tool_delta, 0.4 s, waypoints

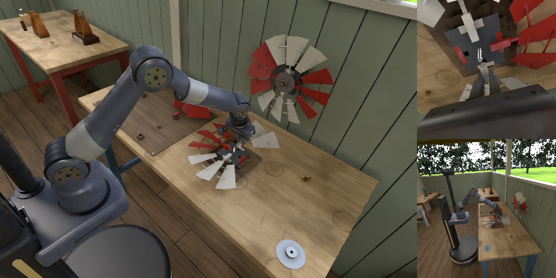R 170 697 753, 21 95 21, -71 0 70, 13. Base. Camera 779, 3 68 73, 100 -4 0

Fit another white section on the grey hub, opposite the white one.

R501500505500500500487
